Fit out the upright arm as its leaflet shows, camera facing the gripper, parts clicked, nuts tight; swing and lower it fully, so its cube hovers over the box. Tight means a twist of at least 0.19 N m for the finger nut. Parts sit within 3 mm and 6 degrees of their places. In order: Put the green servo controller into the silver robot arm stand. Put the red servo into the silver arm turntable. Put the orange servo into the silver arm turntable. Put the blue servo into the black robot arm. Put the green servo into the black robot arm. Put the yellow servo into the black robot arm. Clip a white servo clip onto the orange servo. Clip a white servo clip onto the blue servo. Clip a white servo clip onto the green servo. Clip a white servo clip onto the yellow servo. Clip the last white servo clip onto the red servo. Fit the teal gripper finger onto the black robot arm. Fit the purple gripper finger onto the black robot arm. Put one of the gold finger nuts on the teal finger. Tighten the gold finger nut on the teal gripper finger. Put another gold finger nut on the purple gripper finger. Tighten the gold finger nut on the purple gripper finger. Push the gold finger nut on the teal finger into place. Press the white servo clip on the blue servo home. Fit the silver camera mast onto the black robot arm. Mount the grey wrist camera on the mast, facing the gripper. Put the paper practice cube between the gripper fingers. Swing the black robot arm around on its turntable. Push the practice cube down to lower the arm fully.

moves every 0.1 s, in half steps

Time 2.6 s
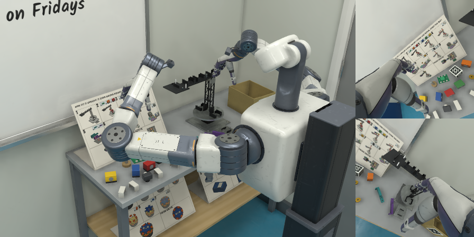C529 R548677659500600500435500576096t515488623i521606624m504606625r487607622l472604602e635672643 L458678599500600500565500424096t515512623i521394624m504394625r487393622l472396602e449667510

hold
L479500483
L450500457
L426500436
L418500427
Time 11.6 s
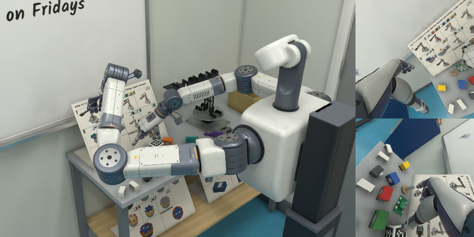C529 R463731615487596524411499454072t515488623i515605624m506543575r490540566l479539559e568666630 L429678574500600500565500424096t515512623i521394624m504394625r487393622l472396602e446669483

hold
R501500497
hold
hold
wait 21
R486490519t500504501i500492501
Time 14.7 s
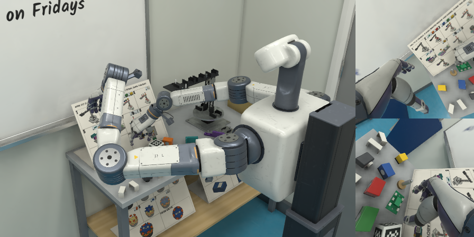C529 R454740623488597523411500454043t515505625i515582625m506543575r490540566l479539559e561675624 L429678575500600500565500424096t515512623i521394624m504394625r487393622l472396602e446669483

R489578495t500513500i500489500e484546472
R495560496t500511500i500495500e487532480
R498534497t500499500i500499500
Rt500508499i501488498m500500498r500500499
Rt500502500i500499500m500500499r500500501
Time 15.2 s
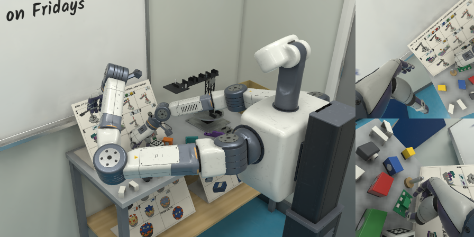C529 R453750622488596523411500454025t515517624i516570625m506543574r490540566l479539559e558682619 L429678575500600500565500424096t515512623i521394624m504394625r487393622l472396602e446669483

Rt500505500r500500501
Rm500500501
R499512498t500502500i500498500r500500499
R498536497498500501500t501511498i501487498m500500499r500500498l500500499e497534485
R498544497t500506499i500495499m500501500r500500499l501500500e497542481
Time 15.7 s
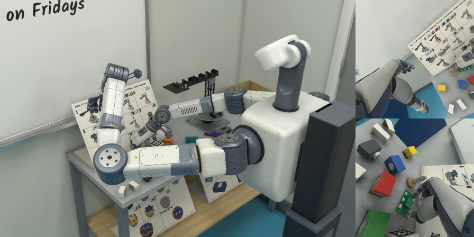C529 R453754622488597523411499454016t516524624i516566624m506543573r490540565l478539559e557684618 L429678574500600500565500424096t515512623i521394624m504394625r487393622l472396602e446669483

Rt499501500i499502500e497526488
R500508500t499496501i499507501m500500501r500500501l500500501
hold
hold
Rt500506500i500496500
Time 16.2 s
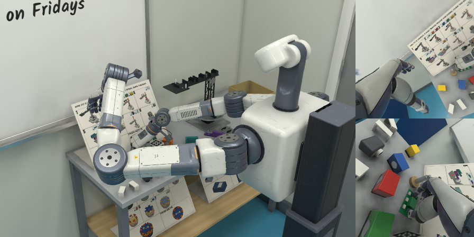C529 R453756622487597523411499454021t515522624i515572625m506543574r490540566l478539560e557688616 L429678574500600500565500424096t515512623i521394624m504394625r487393622l472396602e446669483

hold
Rt500506500
Rt500505500i500496500
Rt500503499i500497499
Rt501507498i501493498m500500498r500500498l501500499
Rt501511497i501489497m500500497r500500497l501500497
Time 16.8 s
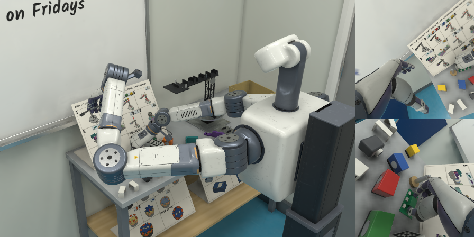C529 R453756622487597523411499454013t515528624i515568625m506543573r490540565l479539559e557688617 L429678574500600500565500424096t515512623i521394624m504394625r487393622l472396602e446669483

Rm500500497
Rt501511497i501490498m500500497r500500497
Rm500500497r500500497l501500498
Rm500500497l501500498
Rm500500497r500500497l500500498
R500496500m500500497r500500497l500500498
R502482499
